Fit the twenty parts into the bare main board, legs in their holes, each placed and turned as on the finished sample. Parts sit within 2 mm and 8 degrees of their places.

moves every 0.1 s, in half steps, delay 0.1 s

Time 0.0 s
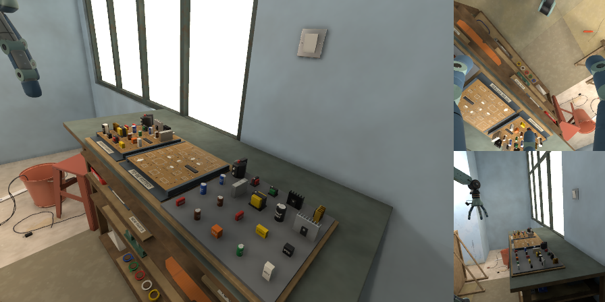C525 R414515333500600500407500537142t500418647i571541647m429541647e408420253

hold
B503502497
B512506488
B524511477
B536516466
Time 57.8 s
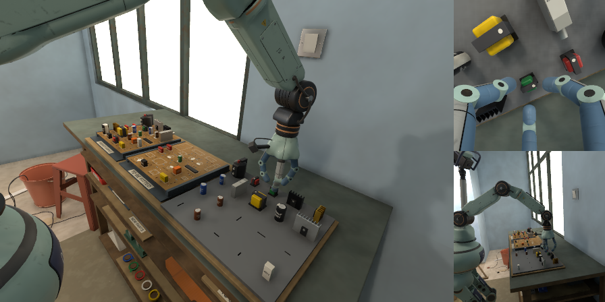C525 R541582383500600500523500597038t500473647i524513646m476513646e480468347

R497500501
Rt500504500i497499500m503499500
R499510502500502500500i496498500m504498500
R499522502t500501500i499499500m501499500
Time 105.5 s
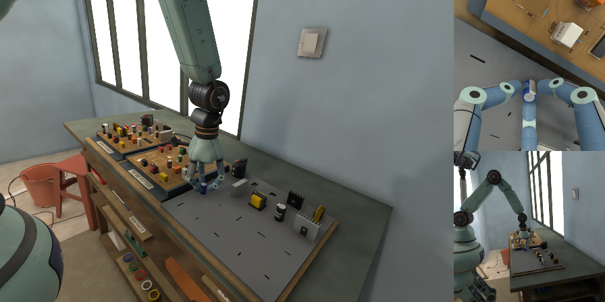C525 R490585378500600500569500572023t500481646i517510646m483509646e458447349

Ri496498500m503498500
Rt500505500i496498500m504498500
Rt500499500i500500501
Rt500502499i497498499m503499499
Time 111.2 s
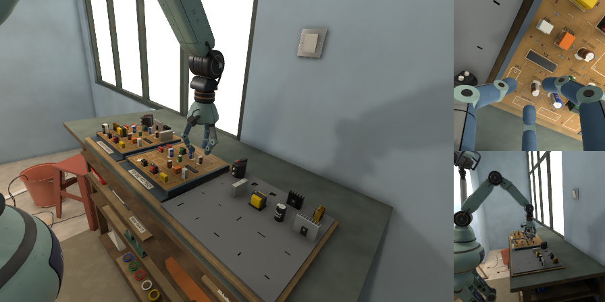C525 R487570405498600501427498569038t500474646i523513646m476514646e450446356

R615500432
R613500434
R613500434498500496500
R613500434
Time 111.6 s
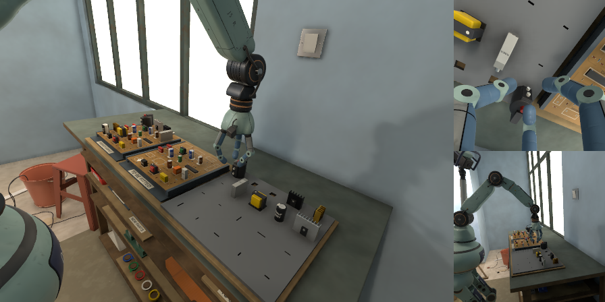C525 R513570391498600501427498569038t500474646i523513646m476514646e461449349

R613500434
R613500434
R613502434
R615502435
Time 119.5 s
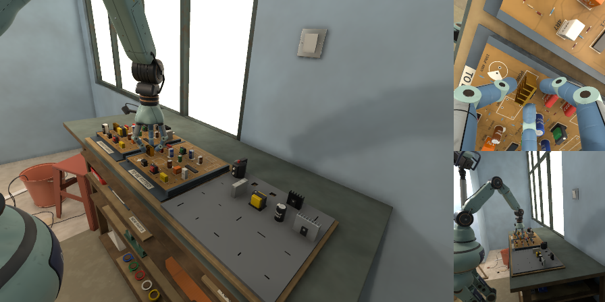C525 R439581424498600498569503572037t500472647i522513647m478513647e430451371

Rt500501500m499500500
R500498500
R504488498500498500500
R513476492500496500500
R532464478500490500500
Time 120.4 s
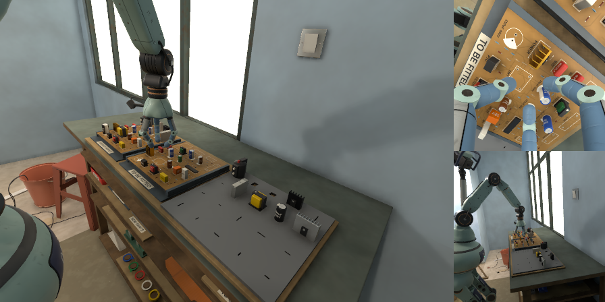C525 R450573417498600498560503580039t500473647i524514647m476514647e435444363

R606500431500468500500
R605502428500468500500
R607500429501468498500
R607500429501468498500
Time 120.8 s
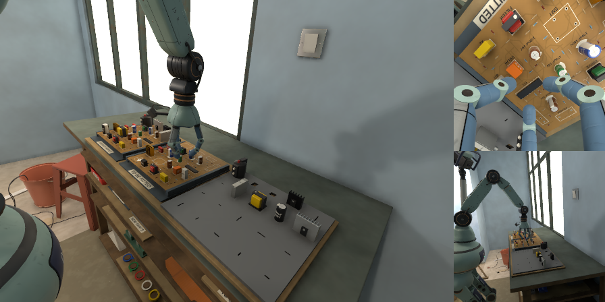C525 R473573401498600499539502592039t500473647i524514647m476514647e445443355

R607500429499468497500
R606500431499468497500
R607500429499468497500
R607500429499468497500
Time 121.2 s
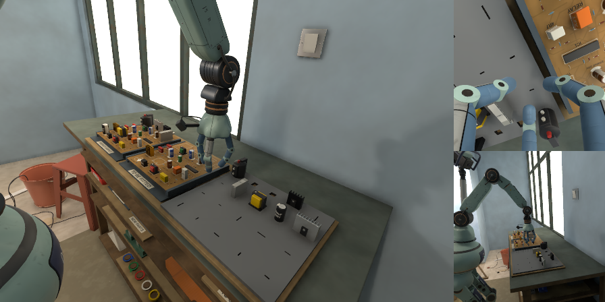C525 R497573386498600499516501599039t500473647i524514647m476514647e456444347

R607500429498466499500
R606500431500466500500
R606502431501468498500
R596508434499472497500
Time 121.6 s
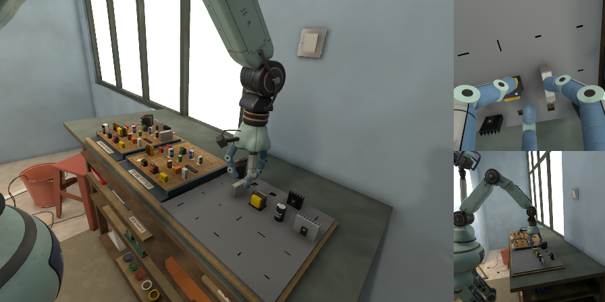C525 R520572370498600500491500600039t500473647i524514647m476514647e467448340

R582514444499476497500
R558522464499482497500
R533524479499488497500
R515516491
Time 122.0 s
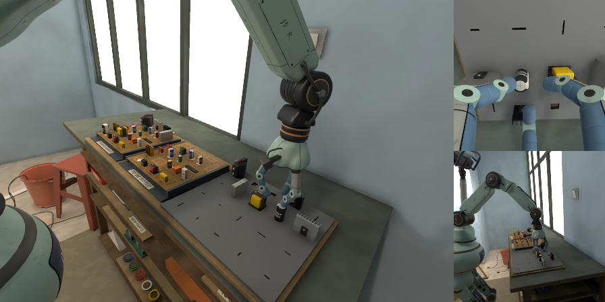C525 R538575358499600500473500596039t500473647i524514647m476514647e477455335

R505506496
hold
hold
R499512502t500504500i496498500m504498500
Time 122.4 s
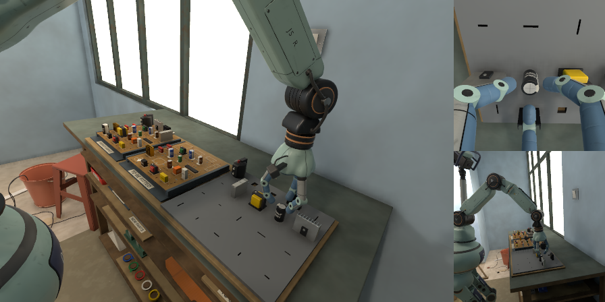C525 R540578356500600500470500596039t500473647i524514647m476514647e479457334

R499524502t500503499i498499499m503499499
R500526500t500503500i497498500m503498500
R500522500t500502499i498499499m502499499
R500512500t500501500i499499500m501499500
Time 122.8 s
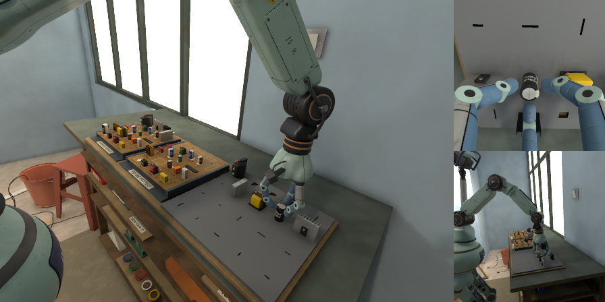C525 R540582357500600500470500596033t500476647i522512646m479512646e480459335

hold
hold
Rt500505500i497498500m504498500
hold
Rt500505500i496498500m504498500
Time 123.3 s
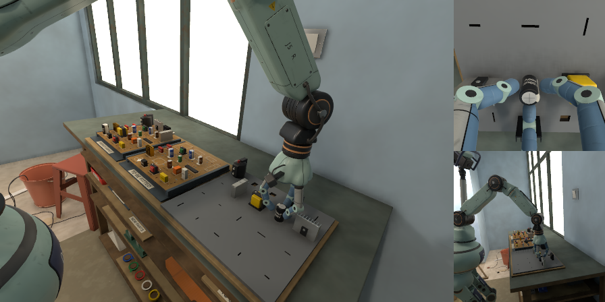C525 R540583357500600500470500596030t500478647i520511646m480511646e481460335

Rt500505500i496498500m504498500
Rt500500501m502499500
Rt500502499i499499499m502499499
Rt500505497i495497497m506496497
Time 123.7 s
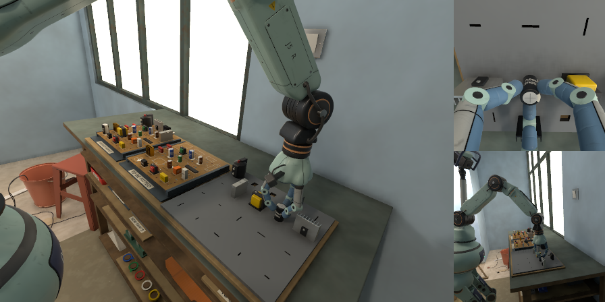C525 R540583357500600500470500596023t500482647i517510647m483510647e481460335

hold
R500498500t500505498i494497498
R499488502
R496472502500504500500
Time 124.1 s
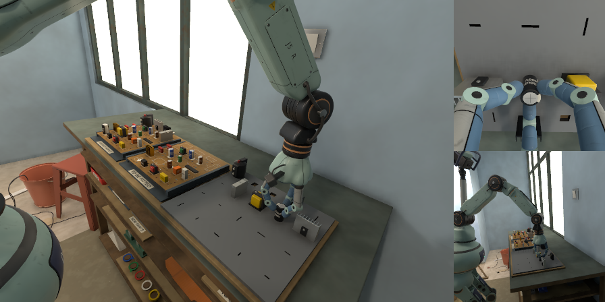C525 R540583357500600500470500596021t500483646i517510646m484509647e481460335

R482448510500516500500
R461430520500532500500
R434432535500552500500
R413446548501572503500
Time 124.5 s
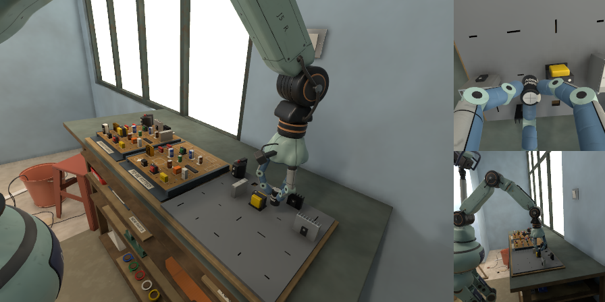C525 R534571360500600500488500599021t500483646i517510646m484509647e474453335

R400470554501584503500
R396490556500588500500
R393498556500588500500
R396500556501588503500
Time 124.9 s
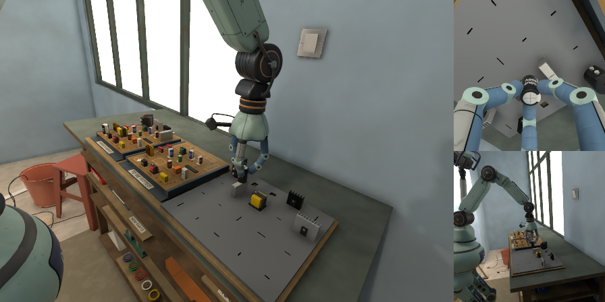C525 R512565371501600499548500588021t500483646i517510646m484509647e461442338

R396500556501588503500
R396500556502588501500
R396500556502588501500
R394500555502588501500
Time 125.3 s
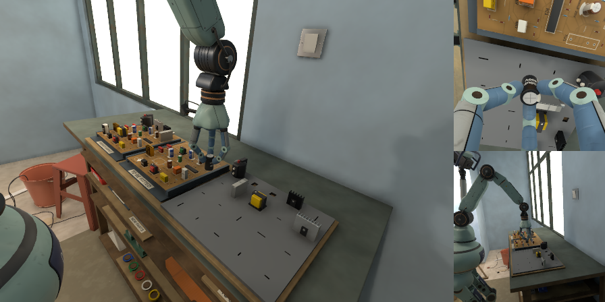C525 R489565384500600499592500539021t500483646i517510646m484509647e450437342

R397500554502588501500
R396500556501588503500
R396500556501588503500
R396502556502590501500
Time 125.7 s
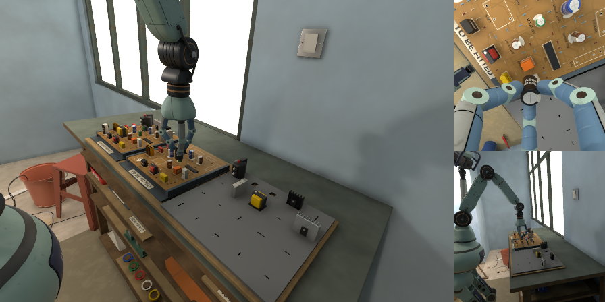C525 R466565396500600499597500475021t500483646i517510646m484509647e440435347

R397506554502588501500
R394514555501588503500
R400536554501584503500
R413552548502574501500
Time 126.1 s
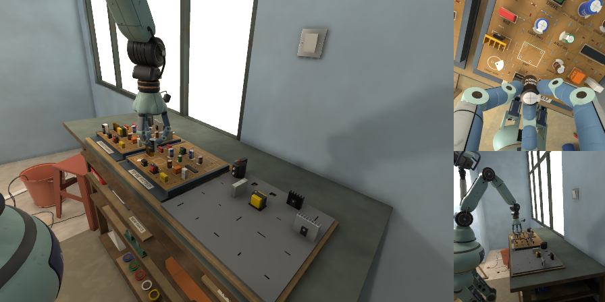C525 R443568408500600499561500421021t500483646i517510646m484509647e431436353

R437548533502556501500
R461534520502536501500
R482518510
R496506502500504500500
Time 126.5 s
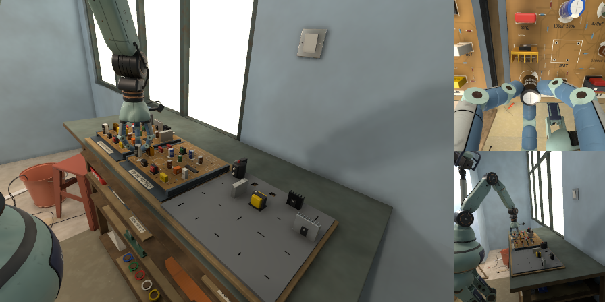C525 R431577414500600500529500404021t500483646i517510646m484509647e426442363

hold
hold
R500500500
R499502502497500501500
R499504504494502501500
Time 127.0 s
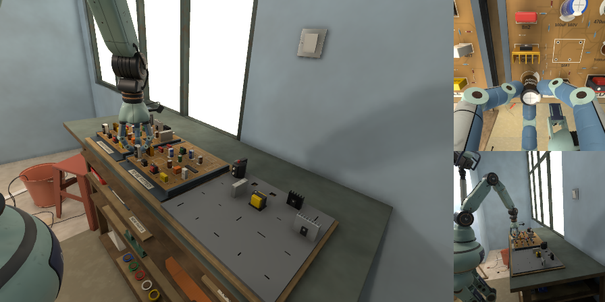C525 R431577414500600500529500404021t500483646i517510646m484509647e426443364

R501506503
R500508500
R500508500
R500508500
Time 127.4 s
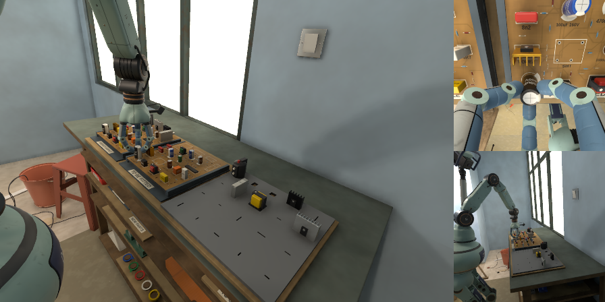C525 R431578415499600497528498404021t500483646i517510646m484509647e426444366

R500508500
R500506500
R500504500
R500500500
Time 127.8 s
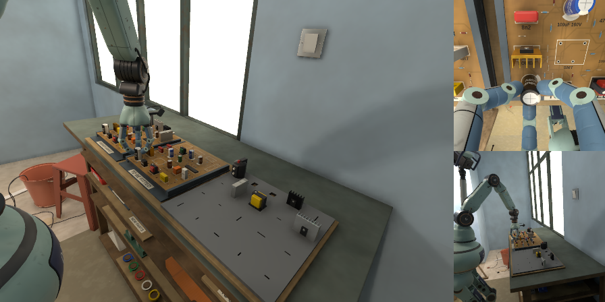C525 R431580415499600497528498404021t500483646i517510646m484509647e426445367

hold
hold
Ri495496497m507497497
hold
hold
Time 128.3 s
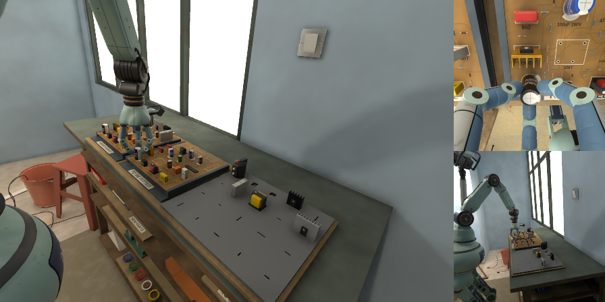C525 R431580415499600497528498404021t500483646i517509646m484510646e426445366

Rt500502500i497498499m504498499
Rt500501500i499500500m500499500
Rt500498500i501501500m498501500
Rt500496500i503502500m496502500
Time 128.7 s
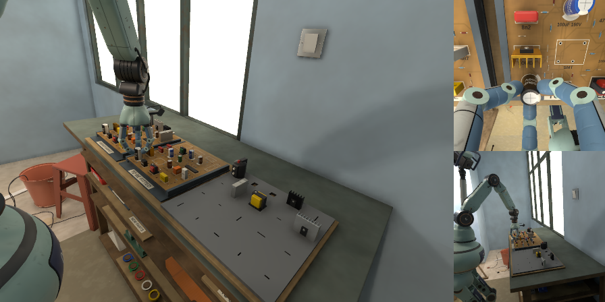C525 R431580415499600497528498404022t500482647i518510646m484510647e426445366

Rt500491500i507504500m493504500
R500500500t500485500i512507500m488506500
Rt500488500i509506500m490505500
hold
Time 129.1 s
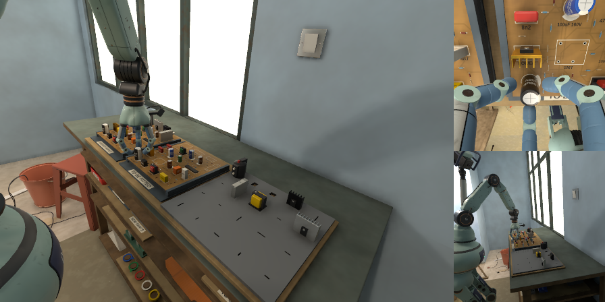C525 R431580415499600497528498404043t500470647i526514646m475514647e426445367

Ri502501500
hold
R500496500
R503484499
R513472494
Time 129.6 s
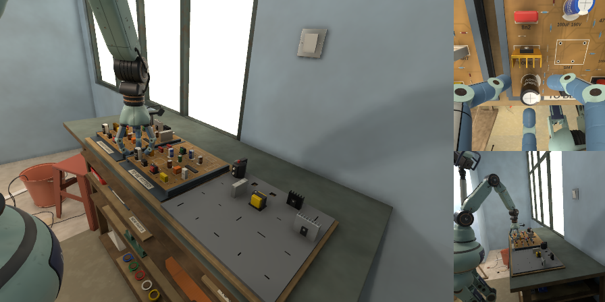C525 R431579415499600497528498404051t500466647i529517646m471517647e426445366

R533468483
R558472471
R587484459
R607496451
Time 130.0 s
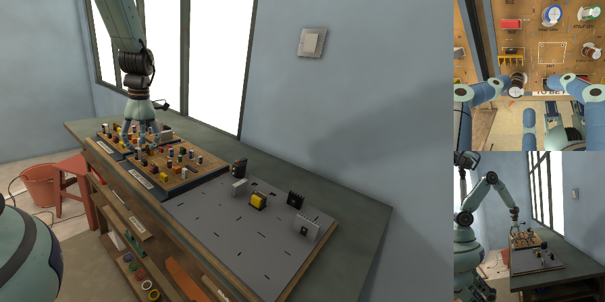C525 R438573411499600498528498404051t500466647i529516646m471517647e429441361

R615500446
R617500446
R618500444501500498500
R618500444
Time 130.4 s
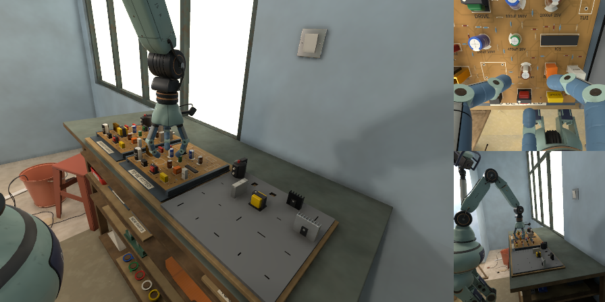C525 R462572400499600498528498404051t500466647i529516646m471517647e440440354

R617500446
R618500444
R617500443
R618500444501498498500
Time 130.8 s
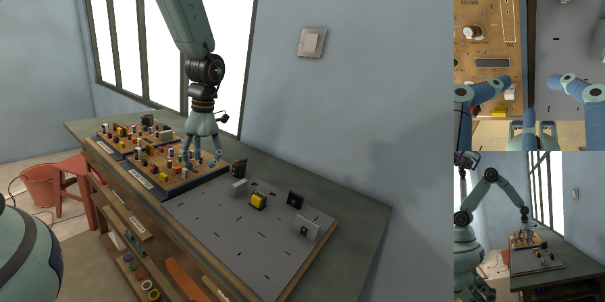C525 R488572388498600499528499404051t500466647i529516646m471517647e452442348

R618500444
R615504446
R604512451499500497500
R586520461
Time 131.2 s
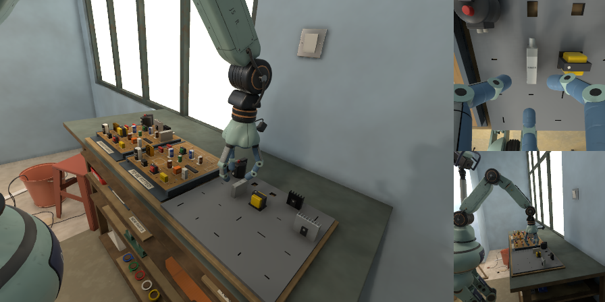C525 R514573375498600500529500404051t500466647i529516646m471517647e464447342

R556526473
R532524485
R513514494
hold
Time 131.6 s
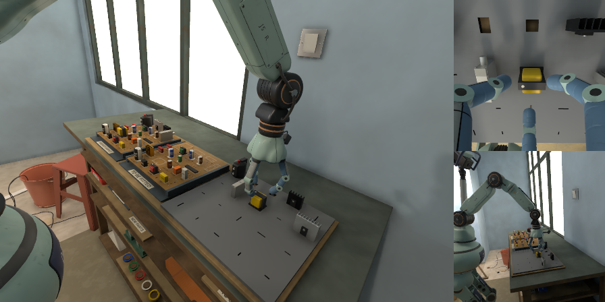C525 R528577369499600500529500404051t500466647i529516646m471517647e473454340

hold
hold
hold
R500512500t500505500i496498500m505498500
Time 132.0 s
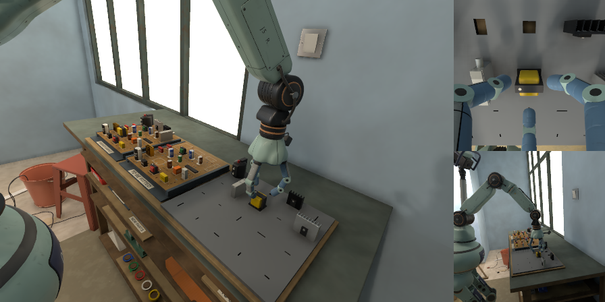C525 R528578369500600499529500404051t500466647i529516646m471517647e473454340

R500526500
R502528501t500502500i499499500m502499500
R499524502t500502499i498499499m502498499
R499514502t500501500i499499500m501499500
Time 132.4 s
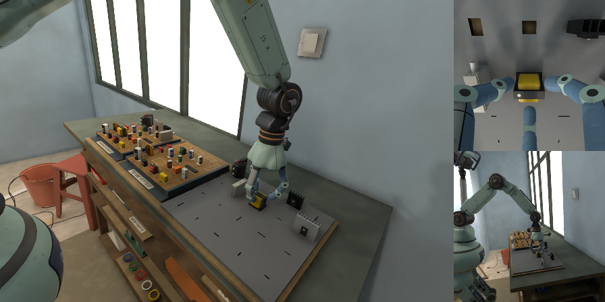C525 R528582369499600499529499404044t500470647i526515646m474515647e475457341

R500504500
Ri499500501
hold
Rt500505500i496498500m505498500
Ri496497500
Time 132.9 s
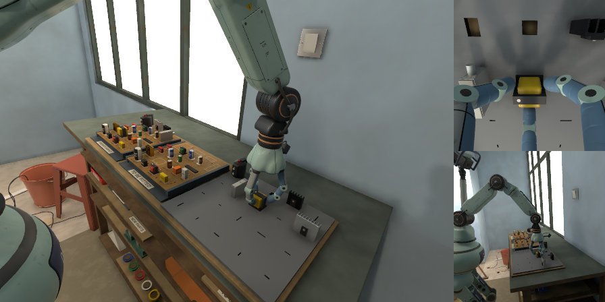C525 R528584369500600499529500404041t500472647i525514647m475514647e475458342

Rt500506500i495497500m505497500
Rt500506500i496498500m505497500
Rt500502499i498499499m502498499
Rt500505498i494496497m507496497
R500498500t500505497
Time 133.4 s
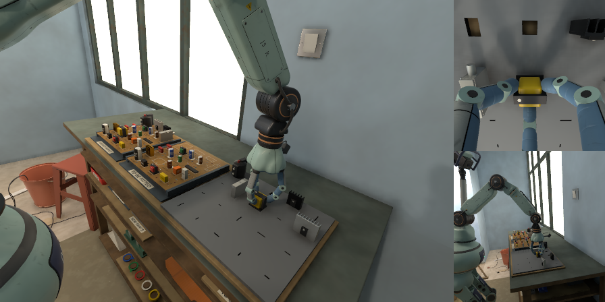C525 R528584369500600499529500404033t500476647i522513647m479513647e475458342

R500488500
R497472501m506496497
R488448507i494496497
R474432514i493496497
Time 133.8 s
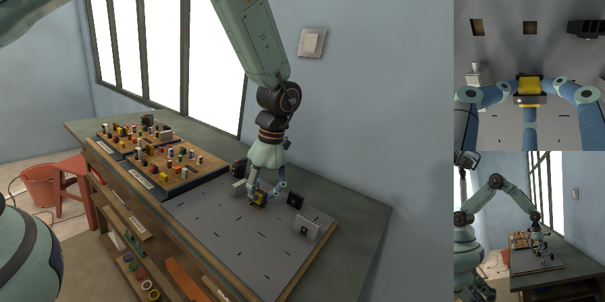C525 R528580369500600499529500404032t500477646i521512647m480512647e474456341

R451438527
R428456541
R408478552
R395492560
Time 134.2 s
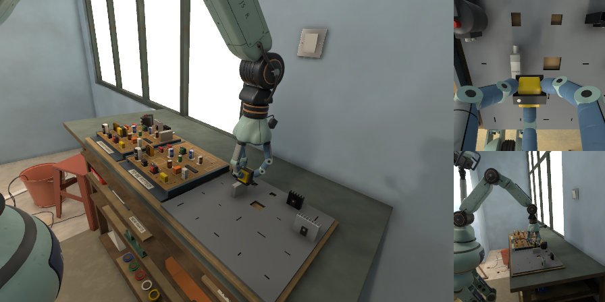C525 R515568376500600499529499404031t500477646i521512646m480512647e464446341

R392500563
R392500563502500501500
R390498561
R391500560
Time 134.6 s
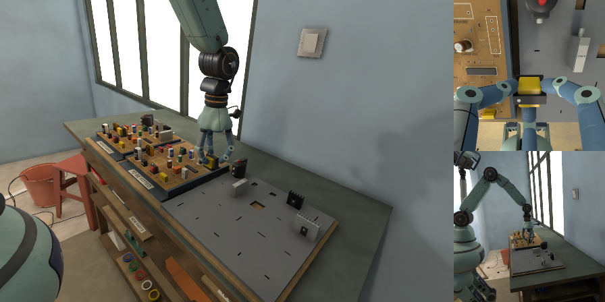C525 R491568390500600500529499404031t500477646i521512646m480512647e452441346

R393500561
R392500563
R393502561
R399508555
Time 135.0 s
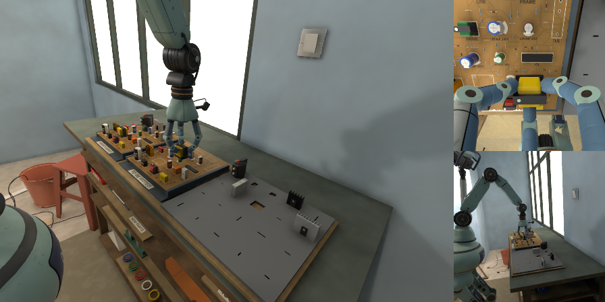C525 R467568403501600499529499404031t500477646i521512646m480512647e442439352

R416526548
R437542537
R463542523
R483532511
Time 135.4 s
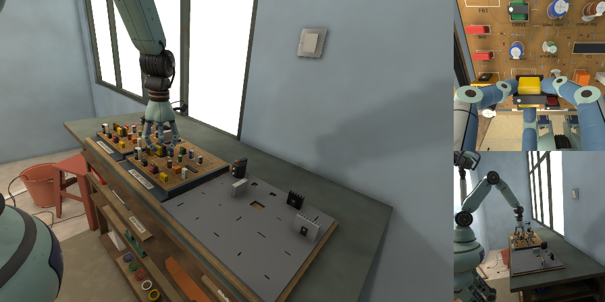C525 R450575413500600499529499404031t500477646i521512646m480512647e435443360

R494516501
R498504499
hold
hold
R500502500
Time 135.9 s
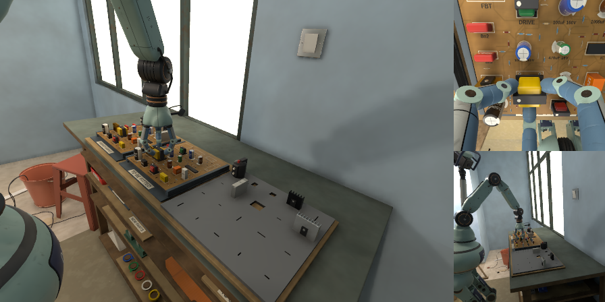C525 R449578413500600500529500404031t500477646i521512646m480512647e435445363

R500504500500502500500
R500504500
R500504500
R500506500
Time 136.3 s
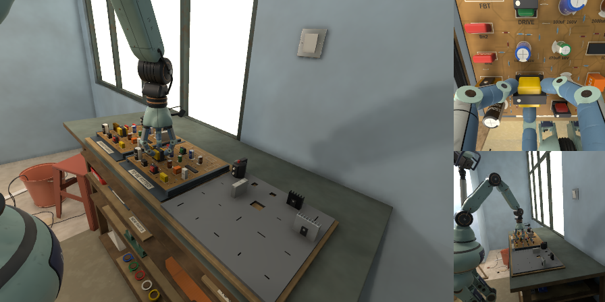C525 R449579413500600500528500404031t500477646i521512646m480512647e435445364

R500508500
R500508500
R500506500
R500504500
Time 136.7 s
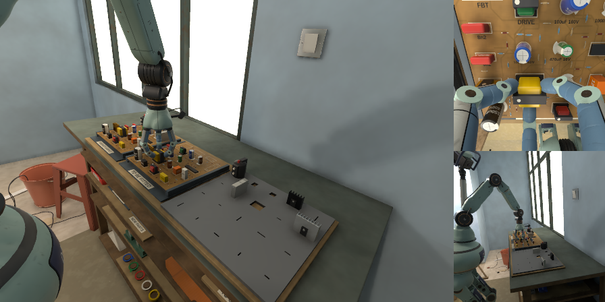C525 R449580413500600500528500404031t500477646i521512646m480512646e435446365

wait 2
R498502499t500504499i495497498m505497498
Rt500501499i498499499m502499499
Rt500499500i501501500m499501500
Rt500497500i503502500m497502500
Rt500495500i504503500m495503500
R500500500t500493500i505503500m494503500
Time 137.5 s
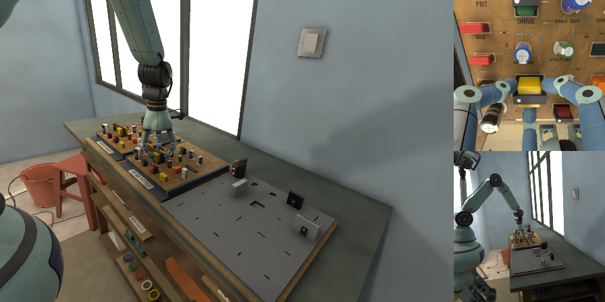C525 R449581413500600500528500404035t500475646i522513646m479513646e435447365

Rt500495500i503502500m496502500
Rt500498500
R500498500
R501488498
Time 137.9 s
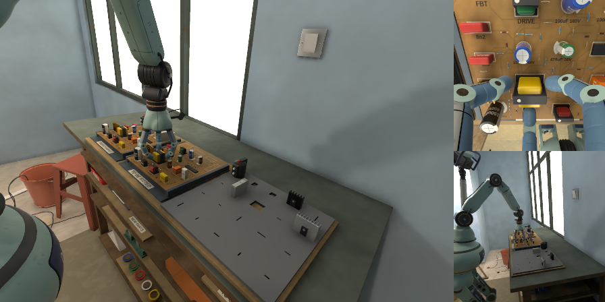C525 R449581413500600500528500404046t500469647i527515646m474516646e435447365

R504474498
R520462492502496501500
R539460480502492501500
R568474466502486501500
